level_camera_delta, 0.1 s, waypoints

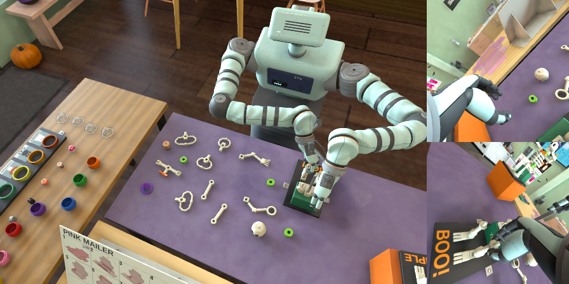R 290 984 548, 0 100 0, 27 0 -96, 14, tips 12 25 105, 17 53 106, 4 52 105. L 260 876 372, -1 100 0, 41 0 91, 35, tips 12 -16 104, 18 -63 105, 4 -64 106. Base. Camera 1098, -6 82 56, 100 7 0

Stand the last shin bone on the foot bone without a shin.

R500506500500500500487t502513496i500492498m500497499 L500500500500500500501t500500500i500499500m500500500 B500501500
